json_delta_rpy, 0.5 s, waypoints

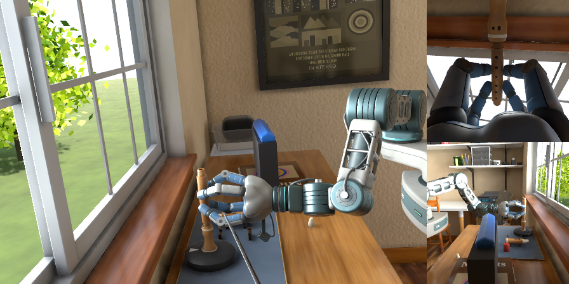R 671 129 171, 100 -10 2, 6 71 70, 29, tips 0 -25 156, 22 0 156, 0 23 156, -27 0 156. Base. Camera 524 1025 536, 13 -96 -24, -99 -11 -9

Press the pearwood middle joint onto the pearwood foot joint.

{"arm": {"position": {"x": -0.2, "y": -0.5, "z": -17.7}, "rotation": {"roll": 0.0, "pitch": 0.4, "yaw": 0.0}, "grip": 0.09, "thumb": {"thumb_x": 0.0, "thumb_y": 28.2, "thumb_z": -16.7}, "index": {"index_x": -38.0, "index_y": -3.0, "index_z": -26.5}, "middle": {"middle_x": -3.0, "middle_y": -40.0, "middle_z": -28.0}, "ring": {"ring_x": 43.0, "ring_y": -2.0, "ring_z": -32.0}}}
